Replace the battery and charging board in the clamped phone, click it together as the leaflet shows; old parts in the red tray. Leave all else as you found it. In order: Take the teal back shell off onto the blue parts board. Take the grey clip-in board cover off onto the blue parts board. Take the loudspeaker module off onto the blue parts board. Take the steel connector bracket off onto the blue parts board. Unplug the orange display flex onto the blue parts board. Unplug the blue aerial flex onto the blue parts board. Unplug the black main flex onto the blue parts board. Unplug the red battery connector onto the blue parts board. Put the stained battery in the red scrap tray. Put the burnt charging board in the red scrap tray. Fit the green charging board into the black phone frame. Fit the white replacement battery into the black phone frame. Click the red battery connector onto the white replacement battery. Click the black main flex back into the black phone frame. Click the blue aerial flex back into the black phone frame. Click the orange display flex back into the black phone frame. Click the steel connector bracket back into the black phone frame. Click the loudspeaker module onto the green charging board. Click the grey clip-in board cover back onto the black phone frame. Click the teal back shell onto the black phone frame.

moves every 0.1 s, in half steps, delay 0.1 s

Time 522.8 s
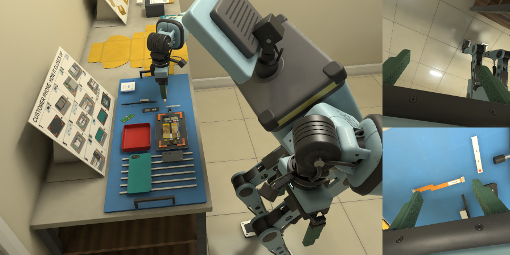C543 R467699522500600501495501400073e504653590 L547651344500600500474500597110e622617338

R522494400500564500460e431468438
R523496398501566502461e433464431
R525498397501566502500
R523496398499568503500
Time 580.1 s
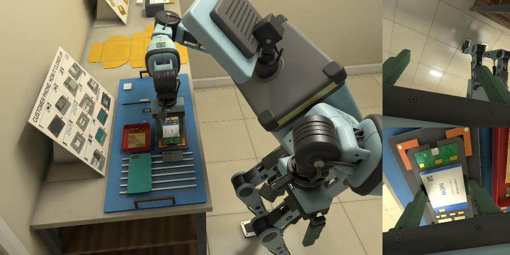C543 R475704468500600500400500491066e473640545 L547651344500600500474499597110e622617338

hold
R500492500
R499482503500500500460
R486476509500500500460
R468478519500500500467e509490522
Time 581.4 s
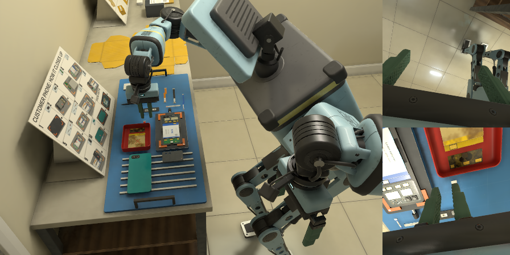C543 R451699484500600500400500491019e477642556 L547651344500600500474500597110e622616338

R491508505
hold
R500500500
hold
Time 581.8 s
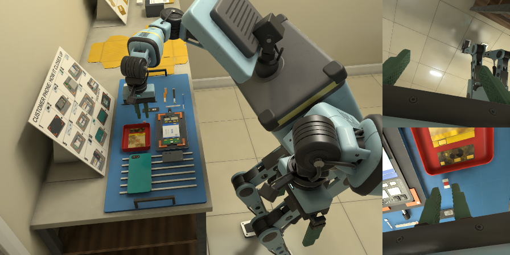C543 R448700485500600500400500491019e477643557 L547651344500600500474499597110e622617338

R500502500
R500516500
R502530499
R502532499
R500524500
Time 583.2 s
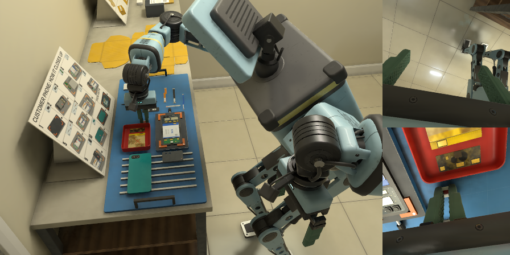C543 R448708485500600500400500491010e476646557 L548651344500600500474499597110e622617338

R500488500
R500476500
R500466500
R508464497
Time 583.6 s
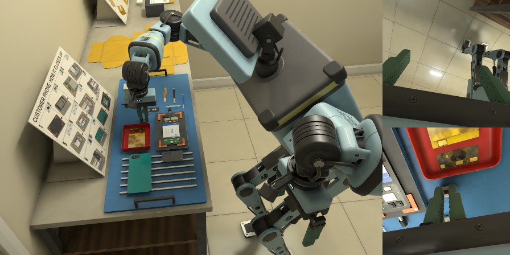C543 R448704485500600500400500491010e477645557 L547651344500600500474499597110e622617338

R523470494e505482503
R546478491e509478508
R567486486
R579492484
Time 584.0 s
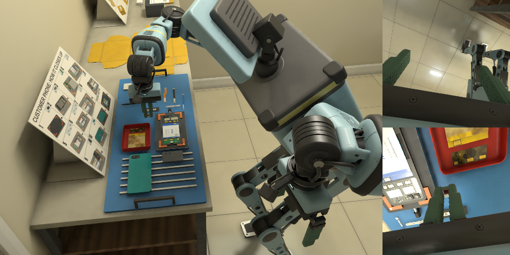C543 R455698484500600500400500491010e478641558 L547651344500600501474499597110e622617338

R581496484
R573500486
R561504488
R546506491
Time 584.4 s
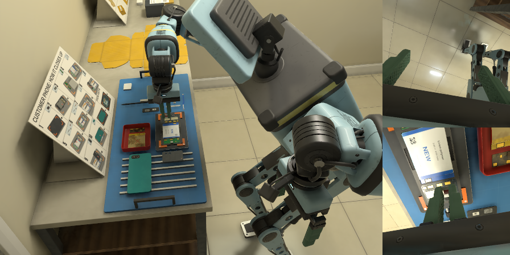C543 R472698481500600500400500491010e478640558 L547651344500600500474499597110e622617338

R530508494
R516508497
R506504498
hold
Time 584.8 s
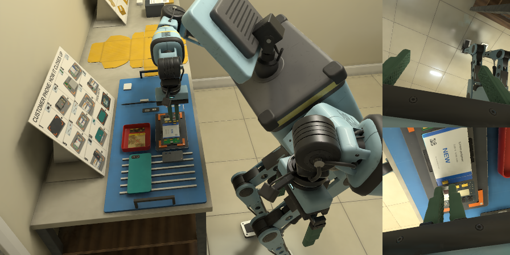C543 R478699480500600500400500491010e478640557 L547651344500600500474499597110e622617338

hold
R500508500
R500516500e499500498
R500518500
R500512500
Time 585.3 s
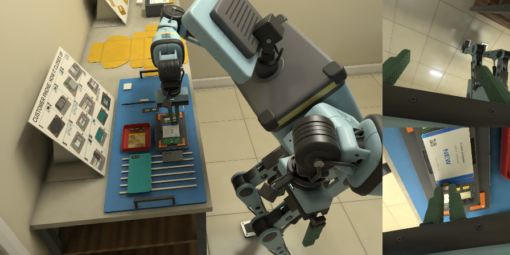C543 R478702479500600500400500491010e477640557 L547651344500600500474499597110e622617338

R500508500
R500506500500502500510
R500504500500502500506
hold
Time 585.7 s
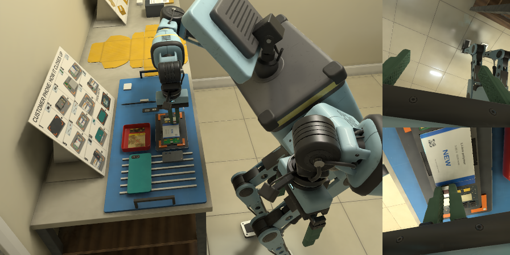C543 R478703479500600500400500491018e477641556 L547651344500600500474499597110e622617338

hold
R500500500
R500494500
R500488500500500500484
hold
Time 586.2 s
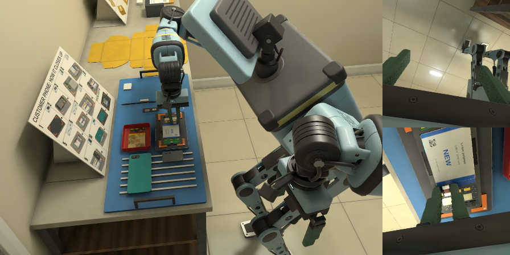C543 R478702479500600500400500491009e477641556 L547651344500600500474499597110e622617338

hold
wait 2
R500506500
R500512500
R500514500
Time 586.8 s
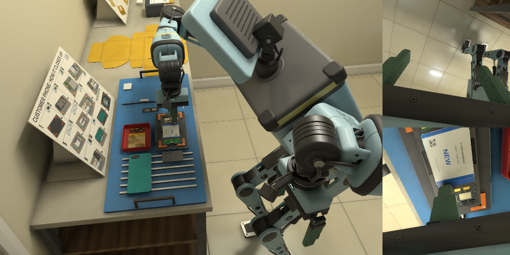C543 R478702479500600500400500491000e477640557 L547651344500600500474499597110e622617338

R500514500
R500520500
R500520500
hold
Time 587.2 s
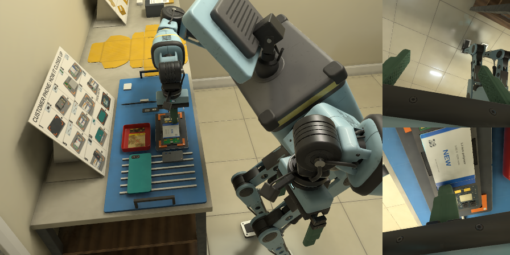C543 R478703479499600500400499491000e477641557 L548651344500600500474499597110e622617338

R500522500
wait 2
R500516500
R500508500
R500498500
R499488503500500500516
R498478520
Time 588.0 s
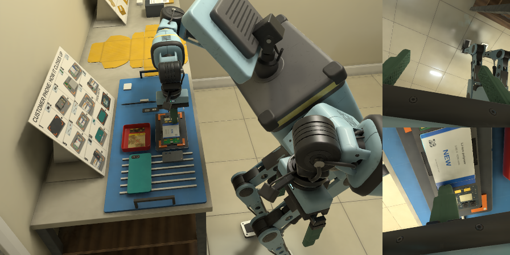C543 R478703479500600500400500491000e477641556 L547651344500600500474499597110e622617338

R497476543
R498482570e542502568
R495488588e555510585
R494494597e565520588
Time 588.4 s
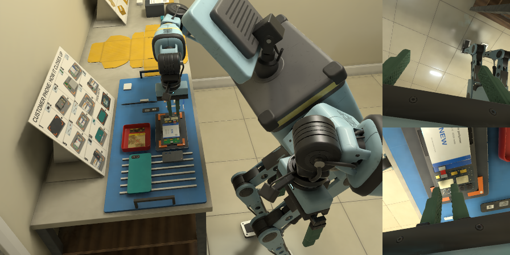C543 R477699488500600500400500491016e483641566 L547651344500600501474499597110e622617338

R495498599
R495500599
R493504595
R495508582
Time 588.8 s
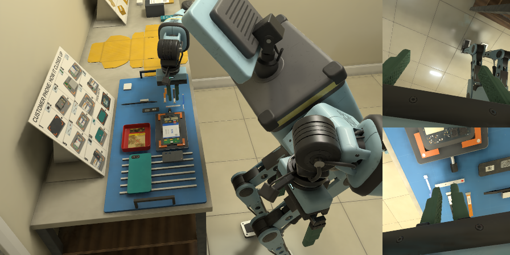C543 R476698510500600499400500491016e498647584 L547651344500600501474499597110e622617338

R497508566
R498510545
R499510528
R498508513
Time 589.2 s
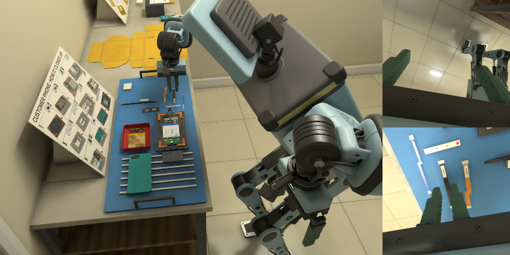C543 R475700524500600499400500491016e510653593 L548651344500600501474499597110e622617338

hold
hold
hold
R500516500
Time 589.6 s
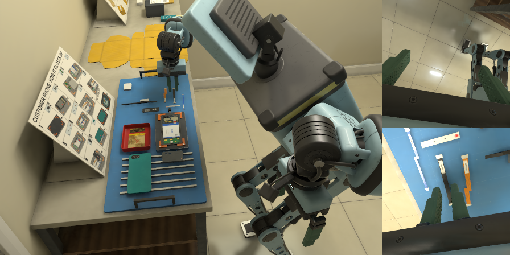C543 R475701526500600500400500491016e511654594 L547651344500600500474499597110e622617338

R498530501
R500532500
R500524500
R500518500
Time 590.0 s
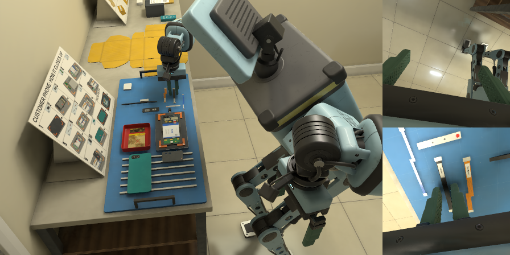C543 R475706526500600500400500491016e511655594 L547651344500600500474499597110e622617338

R500512500
hold
R500502500
R500502500500500500497
hold
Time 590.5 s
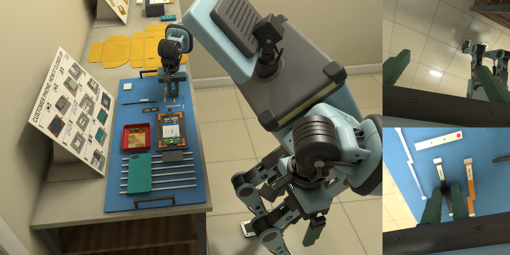C543 R475708526500600500400500491016e512656594 L548651344500600500474499597110e622617338

R500502500500500500497
hold
R500502500500500500497
hold
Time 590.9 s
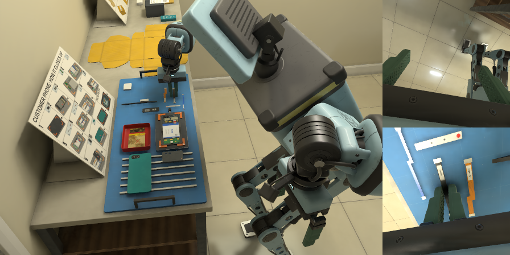C543 R475708526500600500400500491010e512656594 L547651344500600500474499597110e622617338

R500500500
R500492500
R500482500
R500472500
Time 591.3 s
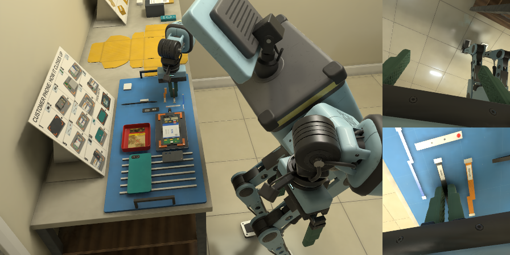C543 R475707526500600500400500491007e512656594 L547651344500600500474499597110e622617338

R499466496
R499468479e480478485
R500476456
R498484431
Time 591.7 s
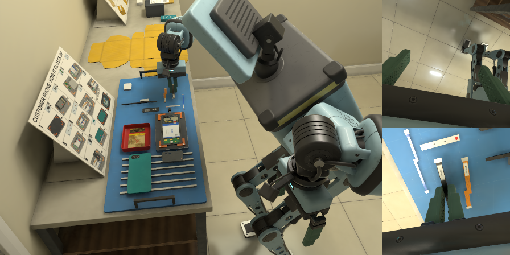C543 R475701524500600500400500491007e510653593 L548651345500600500474500597110e622617338

R498490412
R500492403e422460429
R499496401e426462421
R499498401e431468418
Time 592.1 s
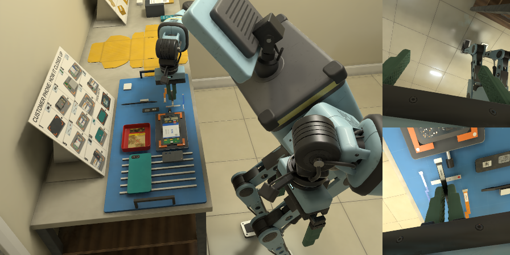C543 R475698507500600500400500491007e495646581 L547651344500600500474500597110e622617338

R499500401e437470411
R499500401
R498502406
R498504418
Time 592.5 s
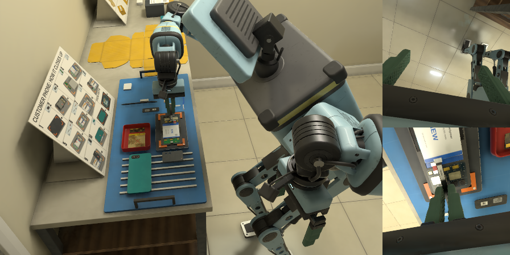C543 R475698485500600500400500491007e481639562 L547651344500600500474500597110e622616338

R500506435
R500506456
R501506472
R499504485
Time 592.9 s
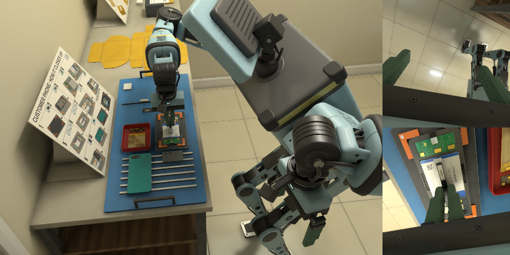C543 R475699470500600500400500491007e474638547 L547651344500600500474500597110e622616338

hold
hold
hold
R501508502500498500500
R501516502
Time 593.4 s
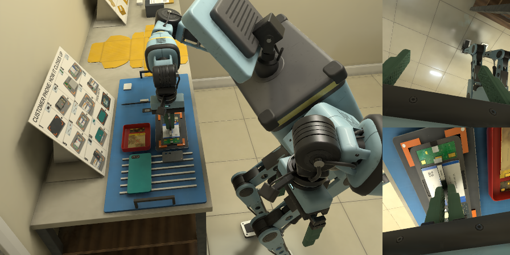C543 R475699468500600500400500491007e473638546 L547651344500600500474499597110e622617338

R501516502
R500512500e499502498
R500508500e500500500
R500506500500500500506e500500500
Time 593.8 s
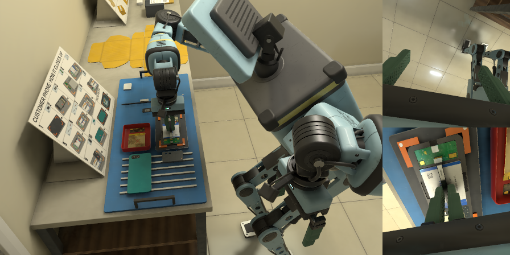C543 R475703469500600500400500491007e473640546 L547651344500600500474499597110e622617338

Re500498500
hold
hold
R500500500
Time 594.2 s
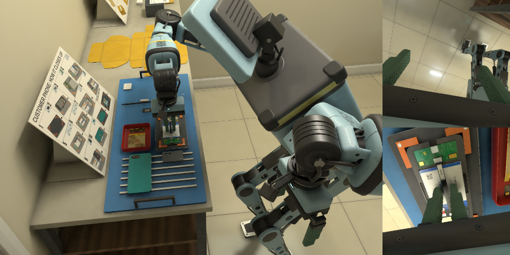C543 R475703469500600500400500491013e473639546 L547651344500600500474500597110e622616338

R500494500
R500488500500500500487
hold
hold
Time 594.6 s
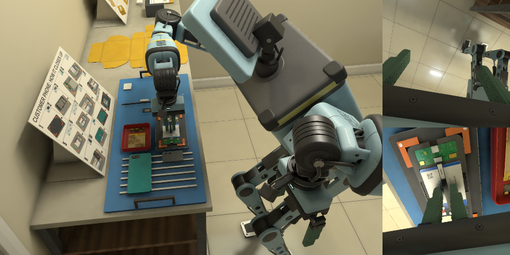C543 R475702469500600500400500491013e473639546 L547651344500600500474499597110e622617338

hold
hold
R500506500
R500512500
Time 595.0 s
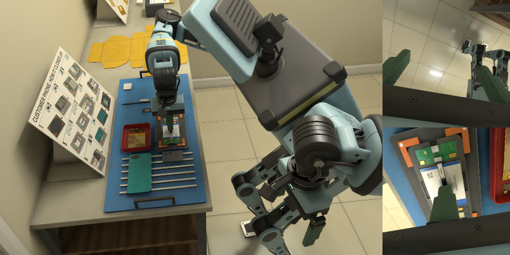C543 R475702469500600500400500491000e473639546 L547651344500600500474499597110e622617338

R500514500
R500514500
R500518500
R500522500
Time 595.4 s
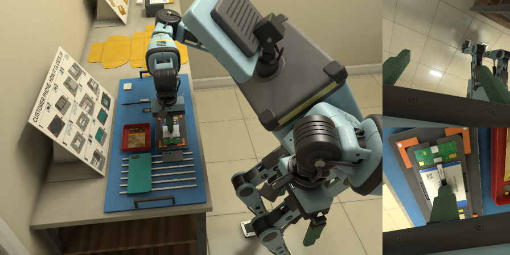C543 R475703469499600500400499491000e473639546 L548651344500600500474499597110e622616338

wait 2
R500514500
R500508500
R500498500
R501486504500500500514
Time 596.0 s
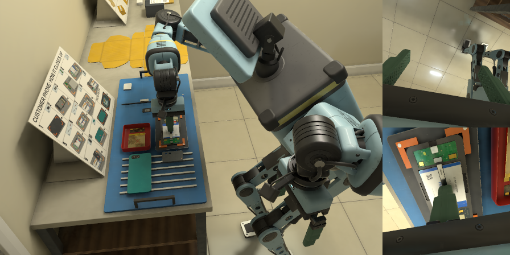C543 R475703469500600500400500491000e473640546 L548651344500600500474499597110e622617338

R505478522
R511476545
R516482573e533498575
R520488592e545506592
